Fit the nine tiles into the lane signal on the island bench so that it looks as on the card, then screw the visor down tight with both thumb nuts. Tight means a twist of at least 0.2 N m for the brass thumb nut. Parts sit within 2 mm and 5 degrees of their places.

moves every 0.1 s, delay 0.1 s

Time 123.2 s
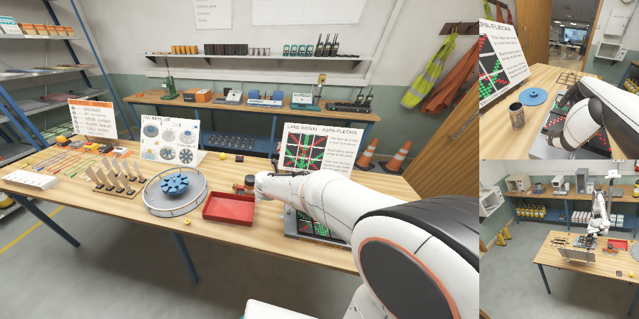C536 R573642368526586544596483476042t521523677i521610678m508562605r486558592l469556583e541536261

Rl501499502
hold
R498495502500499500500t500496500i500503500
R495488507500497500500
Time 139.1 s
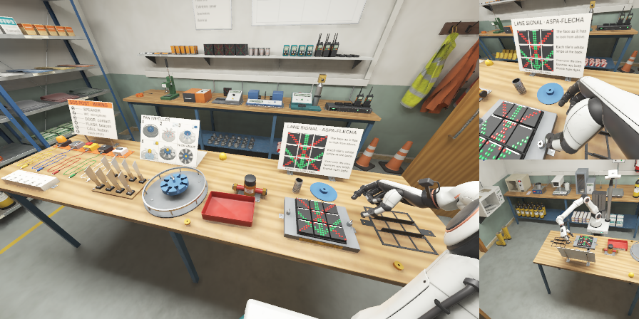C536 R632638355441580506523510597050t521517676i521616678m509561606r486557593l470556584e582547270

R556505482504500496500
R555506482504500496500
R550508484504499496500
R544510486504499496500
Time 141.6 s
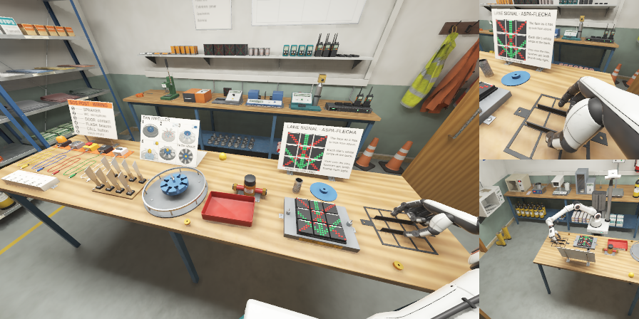C536 R673654344450585514522497598043t521522676i521612678m509561606r486557593l470556584e610569270

R499503499t501503500i501498500m500500498r499501499l500500499
Rt500509499i501491499m500500496r500500496l500500496
R499500500t501520497i502481497m500499495r500500496l501500496
Rm500500495r500500496l501501496
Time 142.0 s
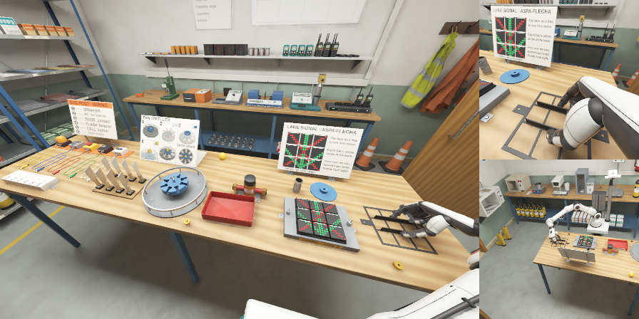C536 R673657344450585514522497598036t522527677i522607678m509562604r486557592l470556583e610570270

Rt501520497i502481497m500500495r500500496l501501497
Rm500500496r500500496l501501497
Rm500500496r500501496l500501497
R499498499m500500496r500501496l500501497
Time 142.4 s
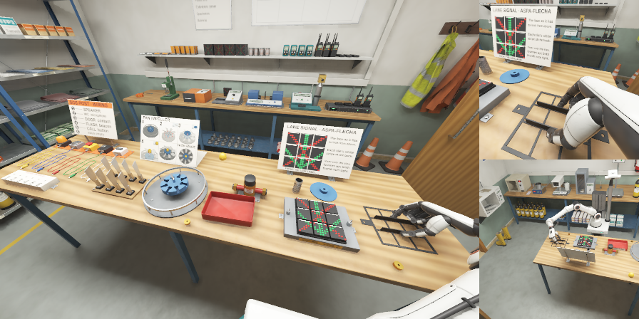C536 R673657344450585514522497598035t522528677i522606678m509561597r486557587l470557578e611570270

R499490499m500500496r499501496l500501497
R498479500t501519496m500500496r499501497l500501497
R492468500
R483461501m500502498r500502498l500501498
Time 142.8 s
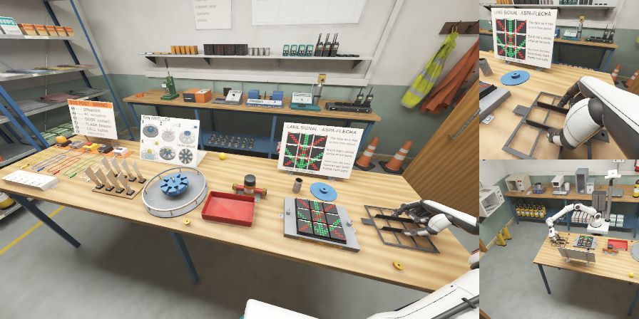C536 R672653344450586514522497598034t521528677i522606678m509561592r486558582l469559574e609568270

R468461502
R454468502500500500500
R443477503m500501499r499502499
R440484503499500501500
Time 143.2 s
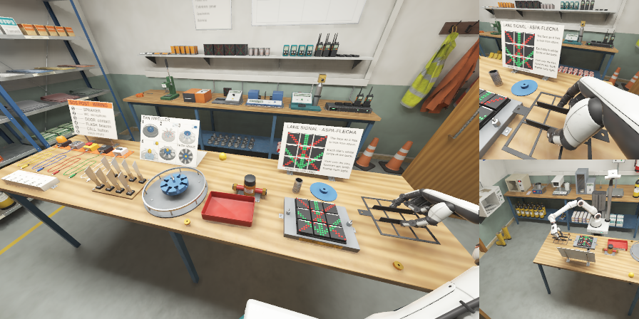C536 R660638345451586515522496597035t521528677i522607678m509563590r486559580l469560572e597555267

R440490503499500501500
R440494504
R439496504500500501500
R438498504
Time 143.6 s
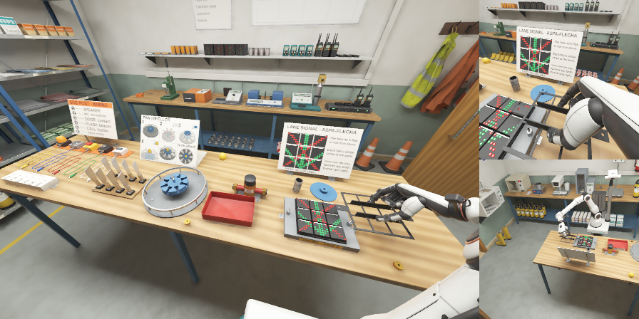C536 R634633347451586515523497597036t521528677i522607678m509564589r485561580l469560572e577543263

R439499503
R441500503
R443501503
R450502503500500501500
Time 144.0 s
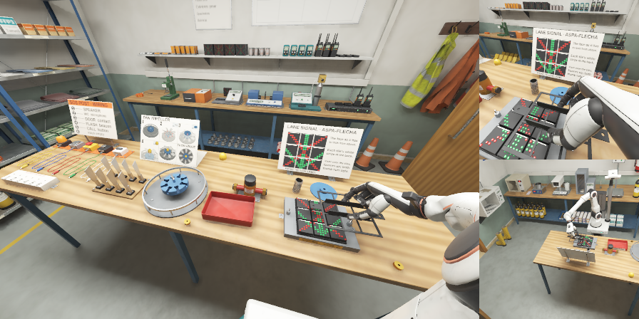C536 R607633349451586515524497597036t521528676i522607678m509564589r485561580l469560572e558536256

R459504502
R469507501
R482509501
R492510500
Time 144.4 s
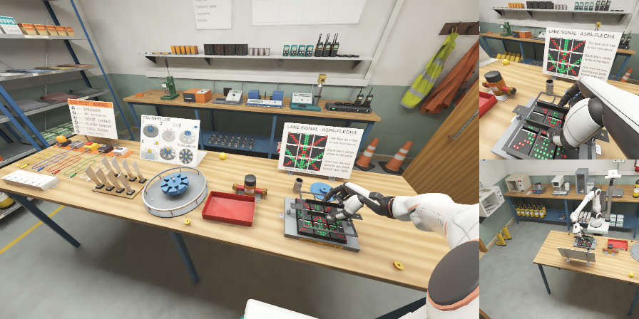C536 R589636350450586515524497597036t521528676i522607678m509564589r485561580l469560572e548535250

R497506500500500501500
Rt503519497i501481497
hold
hold
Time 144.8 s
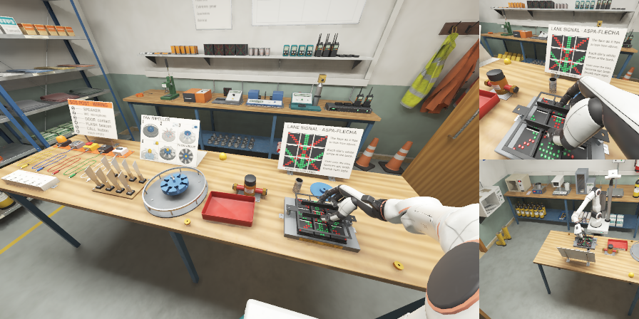C536 R587639351450585515524498597036t521528677i522607678m509564589r485561580l469560572e549535250

hold
hold
R502499499
hold
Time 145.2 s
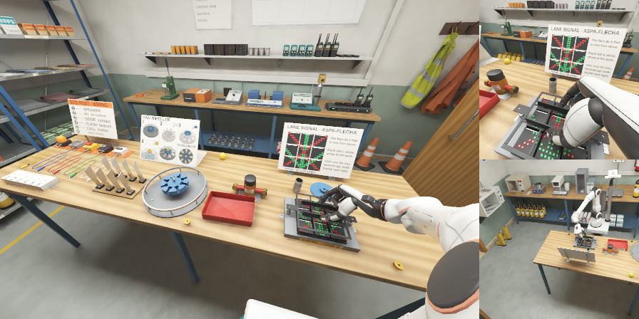C536 R587639351450585515524497597036t523528677i521607678m509564589r485561580l469560572e549535250

hold
hold
Rt501519497
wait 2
R500502500501499500500
R500504500502498500500
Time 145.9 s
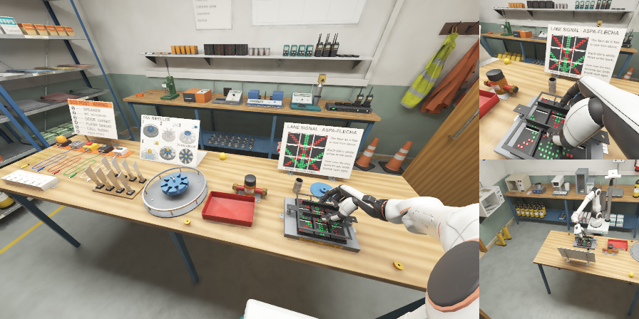C536 R587639350450585515524497597036t522528677i521606678m509564589r485561580l469560572e549535250

R500503499
R500502499
R500502499t500519496
R500502500
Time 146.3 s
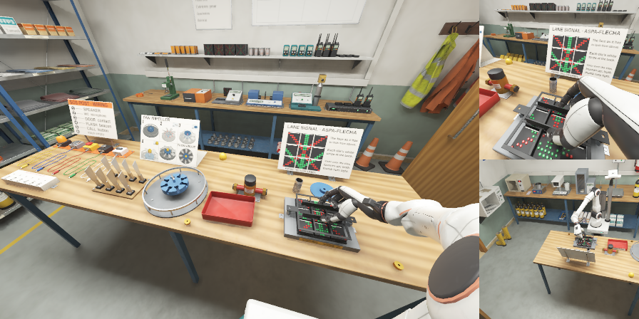C536 R587640350449585515522496597036t522528677i521606678m509564589r485561580l469560572e550535251

R500502500
R500503499
R500504499
R500504499
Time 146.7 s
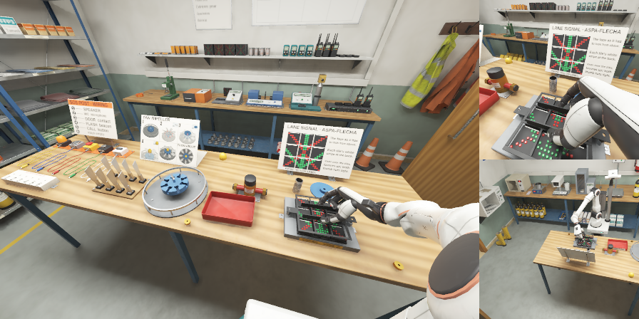C536 R587642350449585515522496597036t521528677i521607678m509564589r485561580l469560572e551535252

hold
hold
R500497500
R500493500
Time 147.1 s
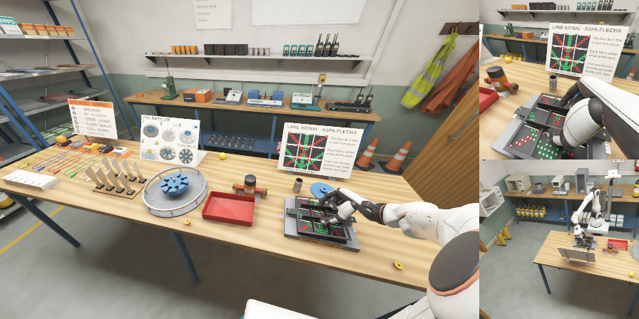C536 R587643350449585515522496597035t522528677i521607678m509564589r485561580l469560572e551535252

R500490500
R500490499
R500493499
R500496500
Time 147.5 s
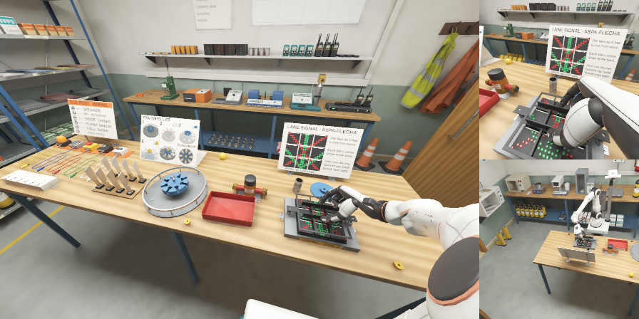C536 R587639350450585515522496597036t521528677i521607678m509564589r485561580l469560572e550535251

hold
hold
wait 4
R500500499
R500502498500501501500
